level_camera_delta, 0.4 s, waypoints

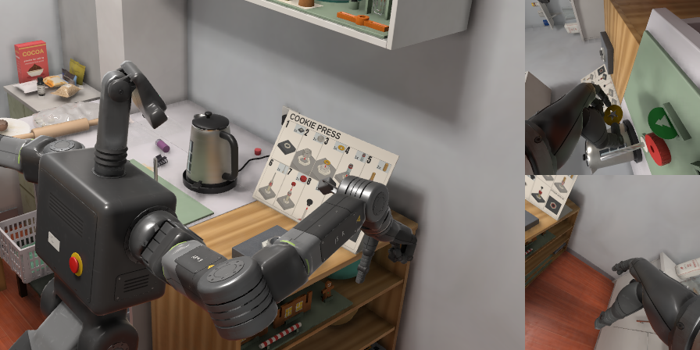R 265 783 1110, 0 100 0, 76 0 65, 96, tips 15 -12 123, 23 106 124, 6 106 125, -10 40 66, -21 39 60. L -309 1023 1779, 51 55 66, -81 4 59, 23, tips 17 -21 106, 17 -72 108, 6 -45 64, -10 -42 57, -22 -41 52. Base. Camera 1114, 2 47 88, 100 -4 0

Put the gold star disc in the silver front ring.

R500500500t500500500i499500500m499500500r500500500l500500500 L541499480488492507485t500498499i500504499m500500500r500500500l500500500 B500500500
